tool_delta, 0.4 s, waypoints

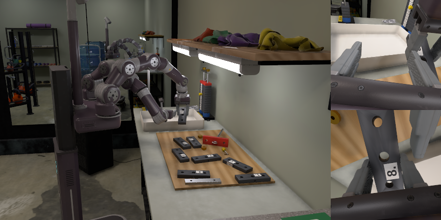R 114 507 1800, 6 98 20, -99 4 14, 50. L 18 490 1770, 22 12 97, 97 2 -23, 84. Base. Camera 662, 0 26 97, 100 0 0

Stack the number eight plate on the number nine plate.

R512512508499499516490 L471573488496501500500 B500500500
